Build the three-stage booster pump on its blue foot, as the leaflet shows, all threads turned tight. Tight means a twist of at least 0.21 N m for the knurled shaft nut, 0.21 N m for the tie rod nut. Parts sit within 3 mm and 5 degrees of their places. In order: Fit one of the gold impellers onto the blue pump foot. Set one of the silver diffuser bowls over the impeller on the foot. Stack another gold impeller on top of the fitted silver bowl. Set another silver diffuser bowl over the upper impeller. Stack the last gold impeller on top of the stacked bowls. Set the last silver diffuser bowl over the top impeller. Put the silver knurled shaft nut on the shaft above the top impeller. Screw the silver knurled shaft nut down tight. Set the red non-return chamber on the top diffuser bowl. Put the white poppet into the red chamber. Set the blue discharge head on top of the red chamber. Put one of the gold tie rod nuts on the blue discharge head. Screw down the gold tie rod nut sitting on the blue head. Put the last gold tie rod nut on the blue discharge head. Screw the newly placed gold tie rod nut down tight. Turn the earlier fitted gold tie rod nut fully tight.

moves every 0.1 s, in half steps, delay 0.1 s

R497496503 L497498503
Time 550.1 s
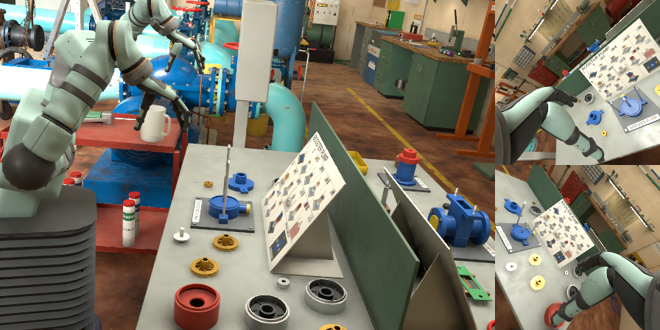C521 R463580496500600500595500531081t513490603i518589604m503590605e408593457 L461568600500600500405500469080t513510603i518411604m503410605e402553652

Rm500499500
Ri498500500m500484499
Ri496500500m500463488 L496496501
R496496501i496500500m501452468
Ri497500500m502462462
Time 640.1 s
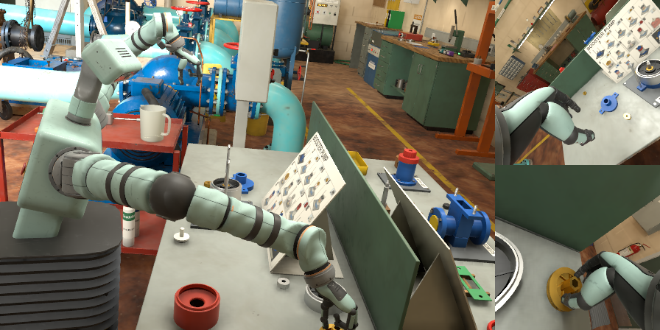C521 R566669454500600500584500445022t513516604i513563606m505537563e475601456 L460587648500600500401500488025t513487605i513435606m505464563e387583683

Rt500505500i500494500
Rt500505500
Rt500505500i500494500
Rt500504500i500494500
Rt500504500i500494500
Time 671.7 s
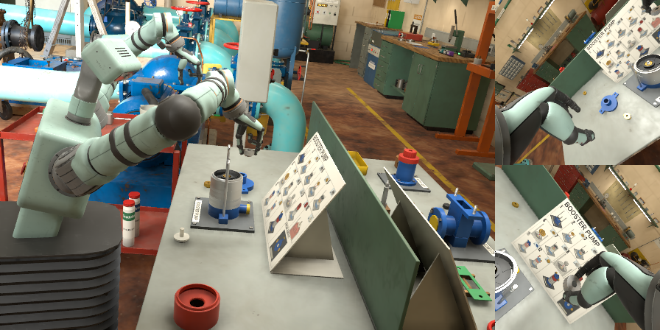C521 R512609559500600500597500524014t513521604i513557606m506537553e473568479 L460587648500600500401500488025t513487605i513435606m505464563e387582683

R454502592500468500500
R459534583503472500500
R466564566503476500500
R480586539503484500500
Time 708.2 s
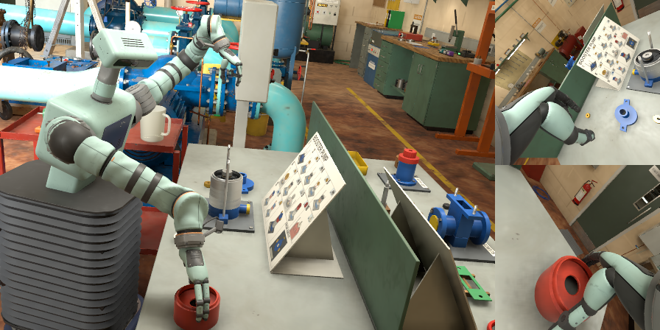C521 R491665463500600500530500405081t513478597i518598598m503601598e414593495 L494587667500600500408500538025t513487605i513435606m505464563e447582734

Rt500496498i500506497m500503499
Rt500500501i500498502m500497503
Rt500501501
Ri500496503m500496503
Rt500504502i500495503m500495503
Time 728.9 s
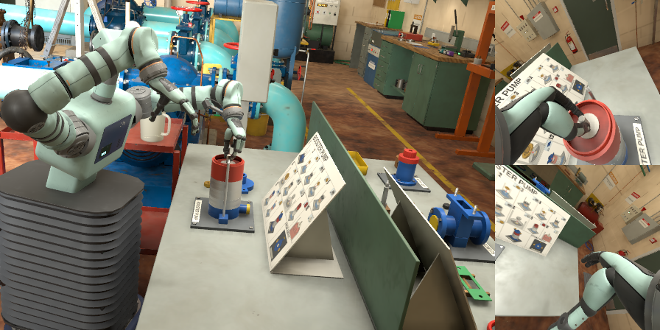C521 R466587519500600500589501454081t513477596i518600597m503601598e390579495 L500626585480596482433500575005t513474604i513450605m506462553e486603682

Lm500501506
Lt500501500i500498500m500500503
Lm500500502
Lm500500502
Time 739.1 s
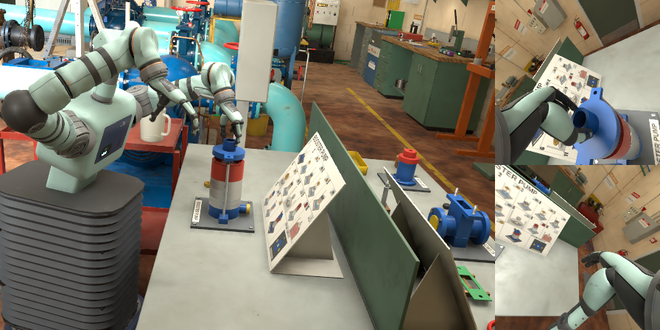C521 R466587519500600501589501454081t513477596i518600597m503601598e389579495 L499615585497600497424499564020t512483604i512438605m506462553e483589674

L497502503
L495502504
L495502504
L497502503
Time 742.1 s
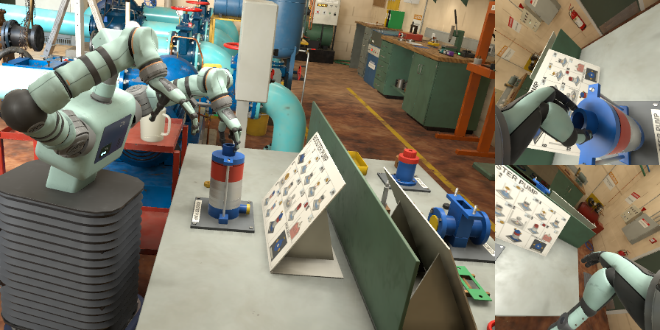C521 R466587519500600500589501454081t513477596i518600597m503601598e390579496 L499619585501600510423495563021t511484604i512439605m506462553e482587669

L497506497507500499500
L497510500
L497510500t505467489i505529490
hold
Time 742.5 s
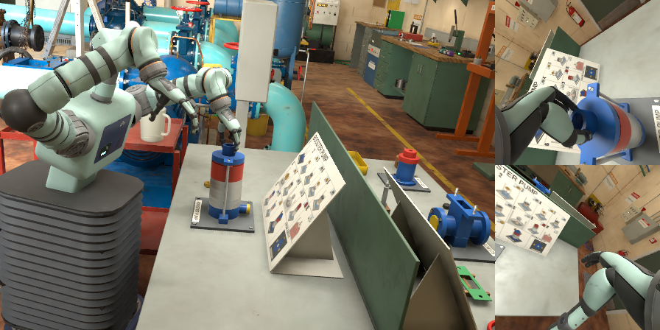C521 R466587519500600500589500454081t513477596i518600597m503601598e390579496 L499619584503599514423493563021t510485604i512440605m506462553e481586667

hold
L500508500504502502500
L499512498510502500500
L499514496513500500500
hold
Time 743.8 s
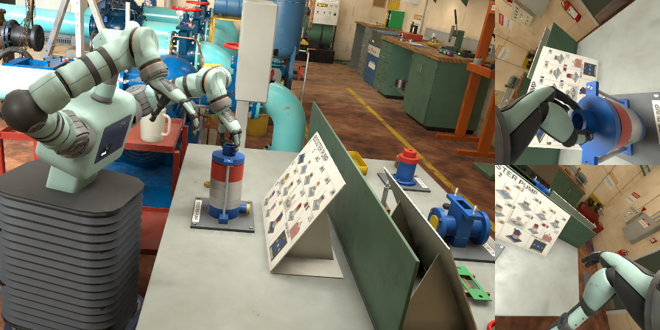C521 R467587519499600500589501454081t513477596i518600597m503601598e390579496 L500619584503598520423489563022t511485604i515441605m506462553e480585664

Lt506465487
hold
hold
L497488500t507466488
L497486500
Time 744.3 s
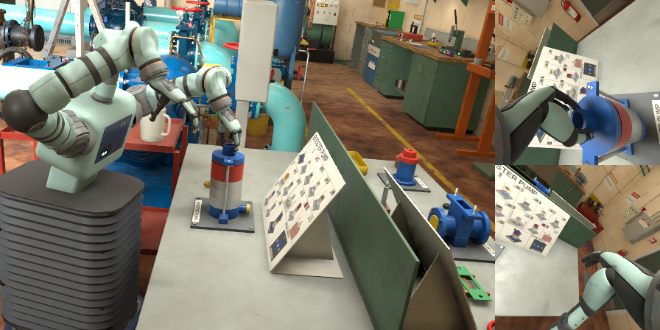C521 R466587519500600500589501454081t513477596i518600597m503601598e389579495 L500619585503598520423489563021t512485604i516440605m506462553e480584664

L494484499
L494482499
hold
L496486501
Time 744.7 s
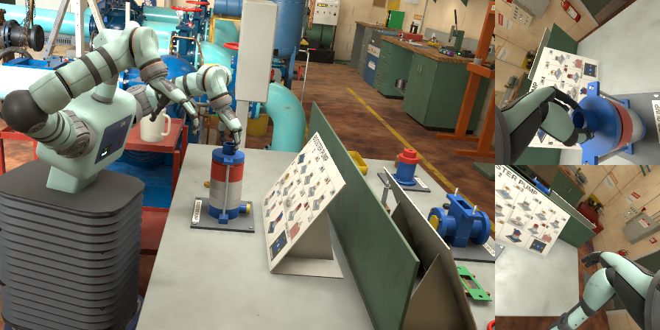C521 R467587519500600500589501454081t513477596i518600597m503601598e389579495 L500618584503598520423489563021t513485604i516440605m506462553e480584664

hold
hold
L498492501
L498494501t507466488
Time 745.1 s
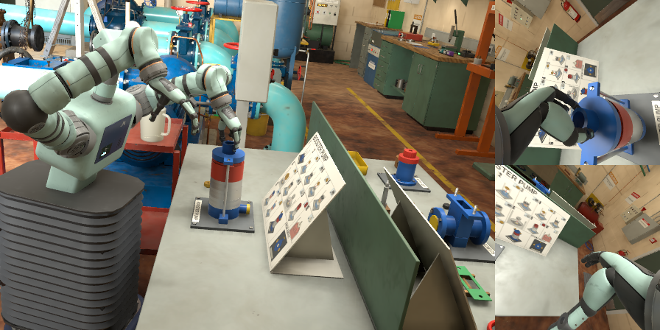C521 R466587519500600500589501454081t513477596i518600597m503601598e389579495 L499617584503598520423489563021t514484604i516440605m506462553e480583664

L498496501
L498498501
L496500501
L496500501
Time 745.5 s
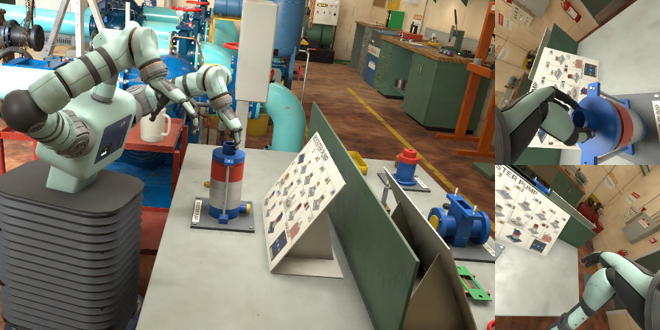C521 R466587519500600500589501454081t513477596i518600597m503601598e389579495 L500618584503598520423489563021t515484604i516440605m506462553e480584664

L498500501
L497502500
L497502500
hold
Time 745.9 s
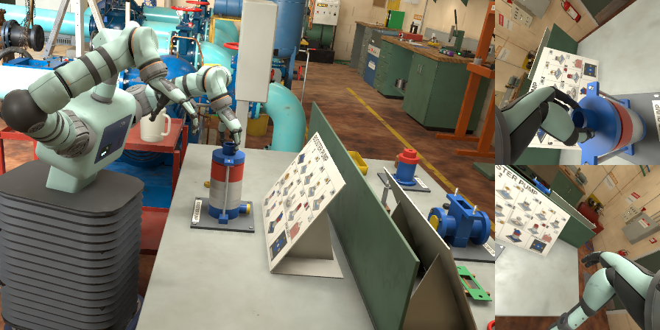C521 R466587519500600500589500454081t513477596i518600597m503601598e390579495 L500618584503598520423490563021t514484604i516439605m506462553e480584664

hold
L497498500
L497494500
L498490501500502500500
L497488503
L496488501500502500500
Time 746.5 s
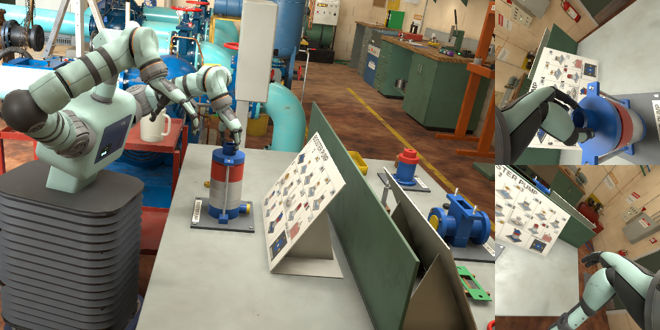C521 R466587519500600500589501454081t513477596i518600597m503601598e390579496 L500618584503598520424489564021t515484604i516440605m506462553e480584664

hold
hold
L497490503500500500500
L497488503500502500500
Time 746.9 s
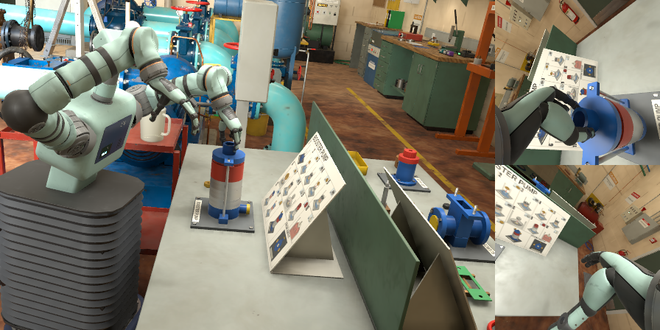C521 R466587519500600500589501454081t513477596i518600597m503601598e389579495 L500618584503598520424489565021t515484604i516439605m506462553e480584665

L497490503500502500500
hold
hold
L497492503500502500500
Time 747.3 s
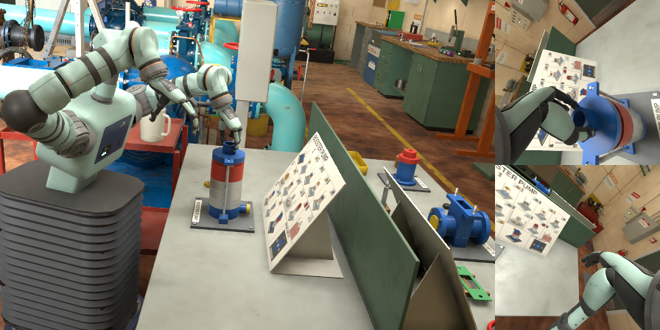C521 R466587519500600500589501454081t513477596i518600597m503601598e389579495 L500617585503598520425489566021t516484604i516439606m506462553e480584665

L497492503500506500500
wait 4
L496490501
hold
L496492501
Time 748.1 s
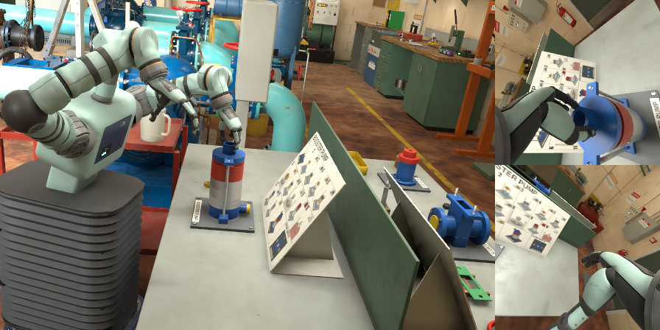C521 R466587519500600500589501454081t513477596i518600597m503601598e390579496 L500617585504598521427489568021t517484604i516439606m506462553e480585665

hold
hold
hold
L496492501500504500500
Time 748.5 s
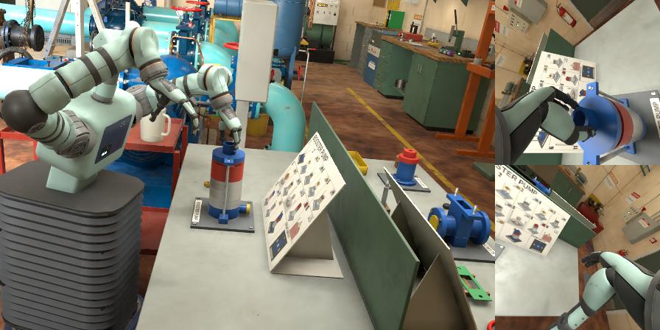C521 R466587519500600500589501454081t513477596i518600597m503601598e389579495 L500617585504598521427489568021t517484604i516439606m506462553e480585665

L494492502500508500500
L497490503497506500500
hold
L497492503500500500500
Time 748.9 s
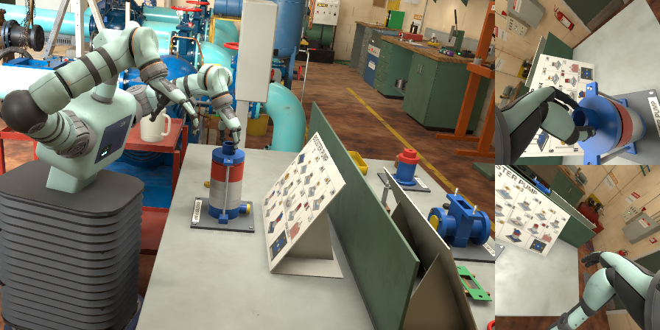C521 R466587519500600501589501454081t513477596i518600597m503601598e389579495 L500617585505598520430489571021t517484604i516439606m506462553e481586666

hold
hold
hold
L500492503
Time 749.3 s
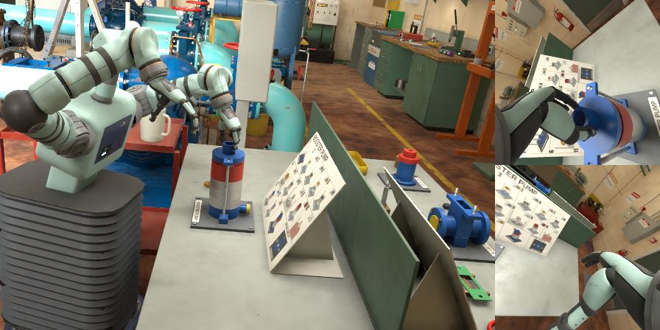C521 R466587519500600501589501454081t513477596i518600597m503601598e389579495 L500617585505598520430489571020t518483604i516439606m506462553e481586666

hold
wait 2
L497492503
L495494504t501468488i501531488
L495496504
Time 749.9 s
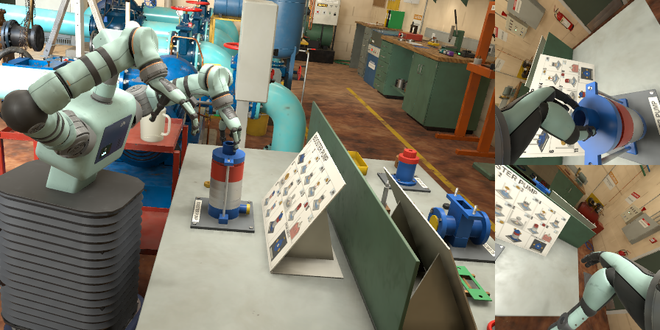C521 R466587519500600500589501454081t513477596i518600597m503601598e390579495 L500617585505598520430489571020t518483604i516439606m506462553e481586666

L497498503
hold
hold
hold
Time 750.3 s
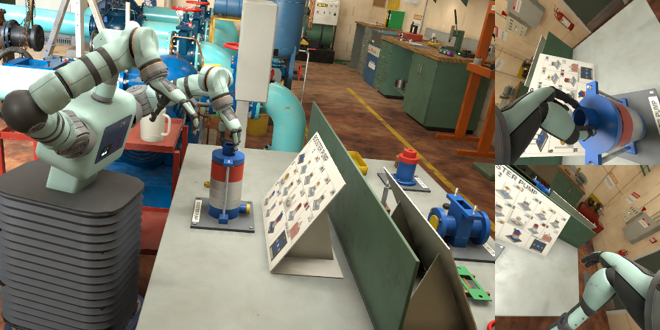C521 R466587519500600500589501454081t513477596i518600597m503601598e390579496 L500618585505598520430489571020t518483604i518438606m506462553e481586666

L496494501
L495496504
L497498503
L496498501
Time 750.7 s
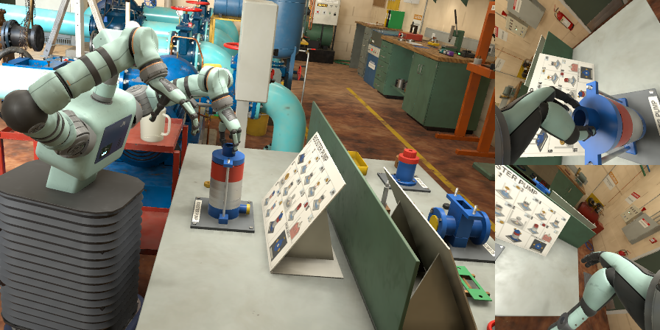C521 R466587519500600500589501454081t513477596i518600597m503601598e389579495 L500619585505598520430489570020t518483604i518438606m506462553e481586666

L494498502
hold
hold
L497492503500500500500
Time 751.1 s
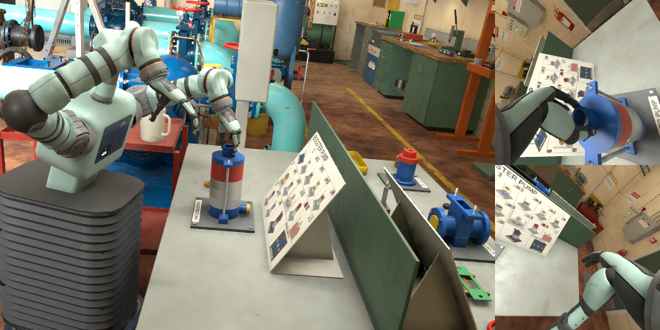C521 R466587519500600500589501454081t513477596i518600597m503601598e389579495 L500620585505598520430489570020t518483604i518438606m506462553e481587667

hold
hold
hold
L497492503500500500500
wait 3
Lt501470489
L497496503t500485497i498516496
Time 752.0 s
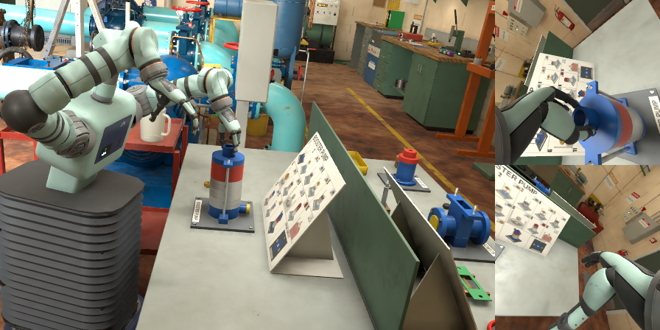C521 R466587519500600500589501454081t513477596i518600597m503601598e390579496 L500619585505598520430490570020t518483604i518438606m506462553e481587667

Lt500501500i500499500
hold
Lt500501500i501498500
Lt500501500i501499500
Lt500503500i501497500
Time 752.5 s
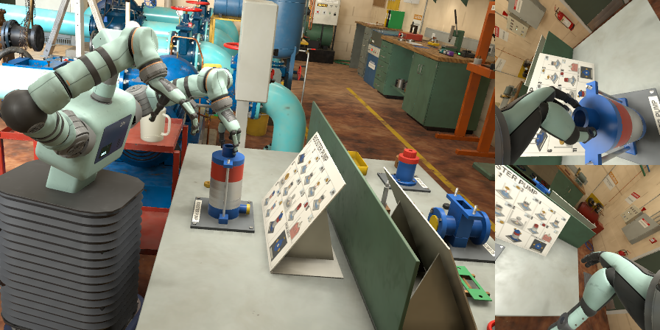C521 R466587519500600500589501454081t513477596i518600597m503601598e390579496 L500619585505598520430489570025t518486605i518435606m506462553e481587667

Lt498510500i499491500m500501504
Lt497507500i497492500m500500505
Lt496504500i496496500m500500505
Li497501499m500500505
Lt498499500i498502499m500501504
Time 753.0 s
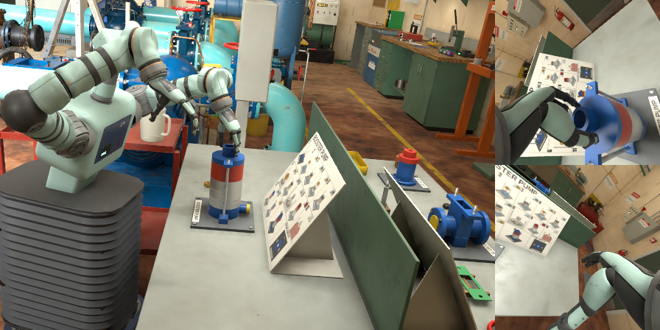C521 R466587519500600501589501454081t513477596i518600597m503601598e390579496 L500619585505598520430489570035t515493605i515428606m506462557e481587666

Lm500501504
Lt499499500i499500500
Li499500500
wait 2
L497480503
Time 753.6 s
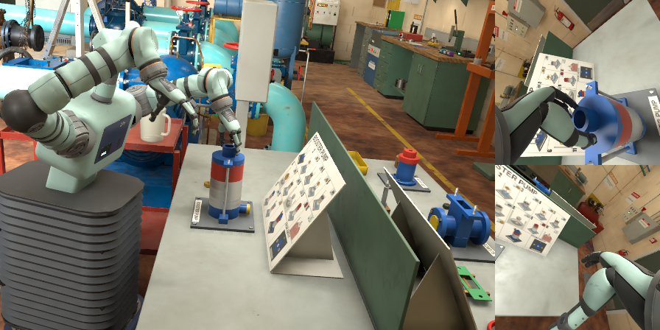C521 R466587519500600500589501454081t513477596i518600597m503601598e390579496 L500619585505598520430489570033t513492605i513430605m506463562e481587666

L497460503500502500500
L498442501
L498432501
L498442504
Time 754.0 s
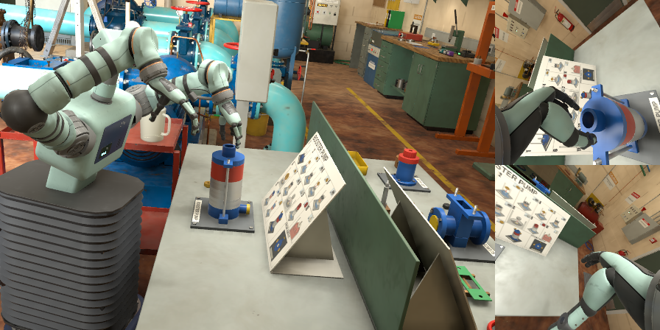C521 R466587519500600500589501454081t513477596i518600597m503601598e390579496 L500614585505598520430489571033t513492605i513430605m506463562e480583666

L498460504
L500478503
hold
L497496503
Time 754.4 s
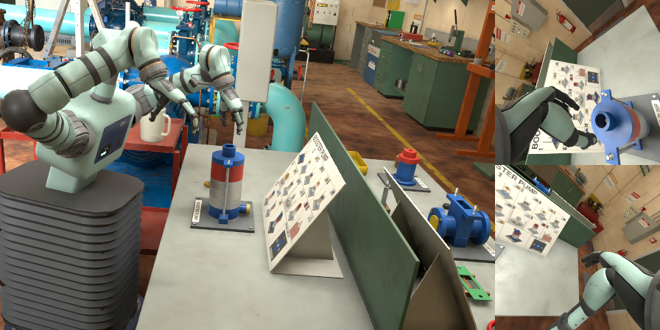C521 R466587519500600500589501454081t513477596i518600597m503601598e390579496 L500603585505598520430489571033t513492605i513430605m506463562e477579664

hold
hold
Le493486501
Le481464505
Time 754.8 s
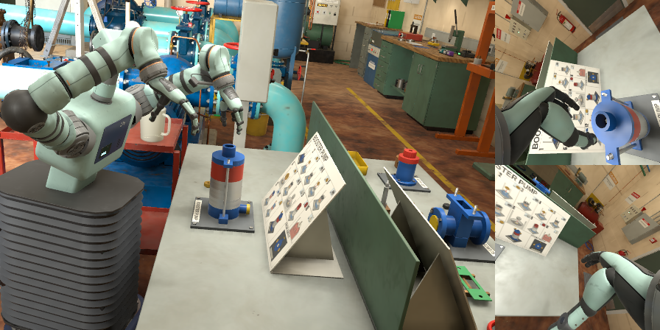C521 R466587519500600500589501454081t513477596i518600597m503601598e390579496 L500603585505598520430489571033t513492605i513430605m506463562e477578664

Le477460506
Le477464503
Le483476501
L500496503
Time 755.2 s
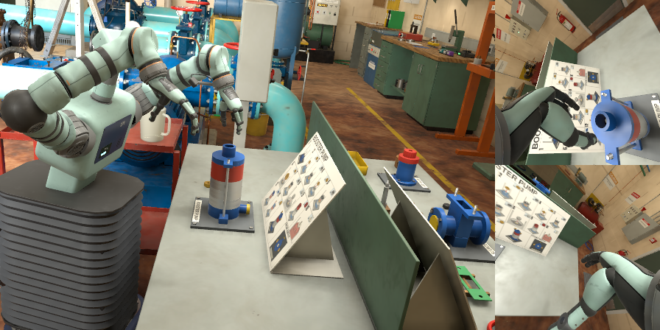C521 R466587519500600500589501454081t513477596i518600597m503601598e390579496 L499603585505598520430489571033t513492605i513430605m506463562e472570666

hold
hold
hold
L491502523498506501500
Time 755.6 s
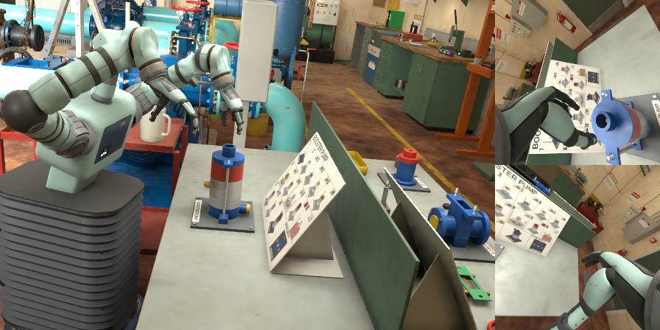C521 R466587519500600500589501454081t513477596i518600597m503601598e390579496 L500603585505598520430489571033t513492605i513430605m506463562e471568666

L484510544496514501500
L479520566493522504500
L473528581491530505500
L471532588491534505500
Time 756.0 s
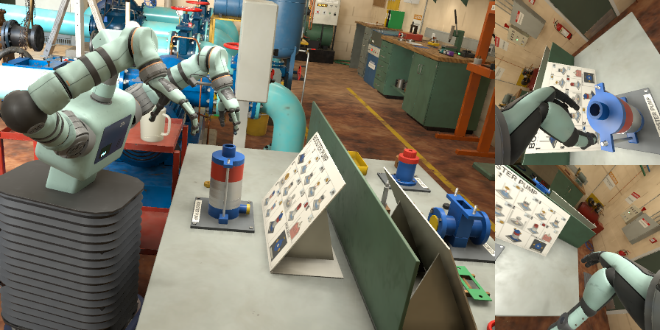C521 R466587519500600501589501454081t513477596i518600597m503601598e390579496 L497606593506598516438491578033t513492605i513430605m506463562e474571678

L470534589492534506500
L470534589492534506500
L471536588492536506500
L471544588494536508500
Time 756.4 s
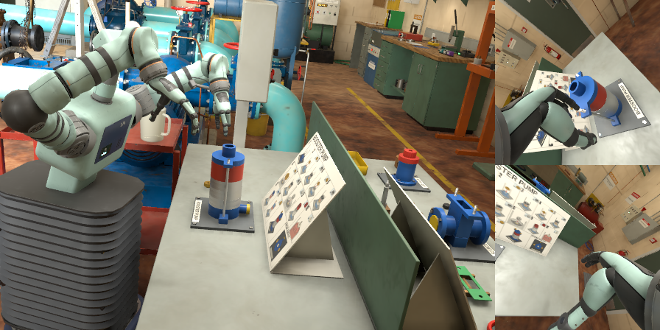C521 R466587519500600501589501454081t513477596i518600597m503601598e390579495 L491614612506600508460496592033t513492605i513430605m506463562e474582703

L472554585495534509500
L476568574496530508500
L480578563496524508500
L484588547497518505500
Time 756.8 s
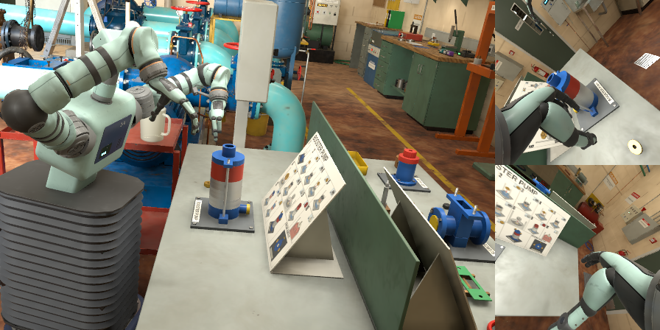C521 R466587519500600500589501454081t513477596i518600597m503601598e390579495 L485627630503600502485499599033t513492605i513430605m506463562e467594723

L488594533498512504500e483534527
L492594519500508503500e493532514
L495588507
L496570501
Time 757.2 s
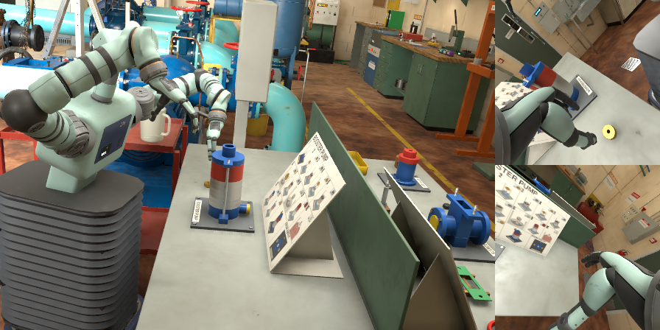C521 R466587519500600500589501454081t513477596i518600597m503601598e390579495 L483648638500600499495501600033t513492605i513430605m506463562e462602731

L498546501
L498520501
hold
L497496500
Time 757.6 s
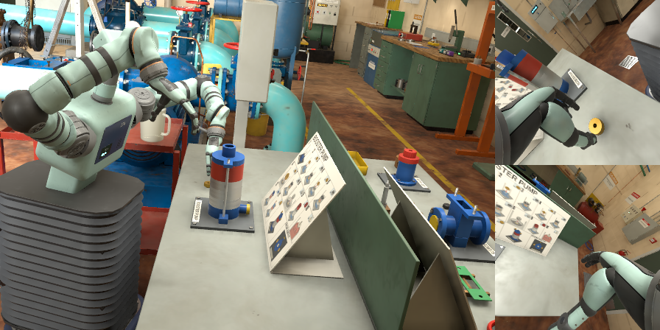C521 R466587519500600500589501454081t513477596i518600597m503601598e390579496 L483660638499600500496500600033t513492605i513430605m506463562e463607731

hold
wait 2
L500498500
hold
hold
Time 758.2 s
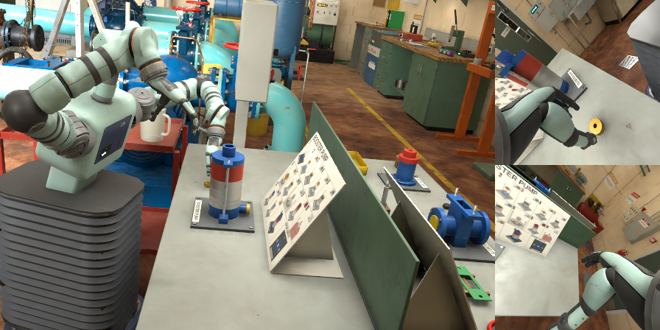C521 R466587519500600500589501454081t513477596i518600597m503601598e390579496 L483660638499600500495500600033t513492605i513430605m506463562e463607730

hold
L500518500i500501500
L502540499502500499500t500492499i500509499m500500499
L502544499t500498500i500502500m499500500
L500538500t500493500i500507500
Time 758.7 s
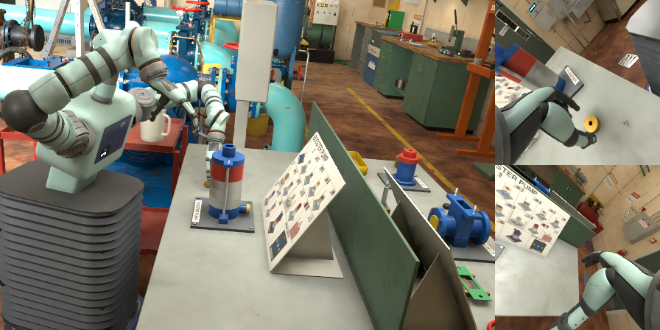C521 R466587519500600500589501454081t513477596i518600597m503601598e390579496 L483666637500600500496500600028t513489604i513434605m506463562e464609730

L498528501t500501500i500498500m500500501
L497518500
L497508500i500497500
hold
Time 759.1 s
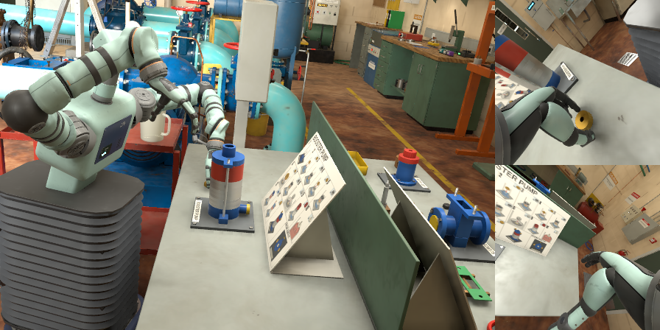C521 R466587519500600500589501454081t513477596i518600597m503601598e390579496 L483672637500600500496500600027t513488604i513434605m505463562e465613729

hold
Lt500497500i500503500
Lt500495500i500505500
Lt500495500
Lt500495500i500505500
Lt500496500i500505500
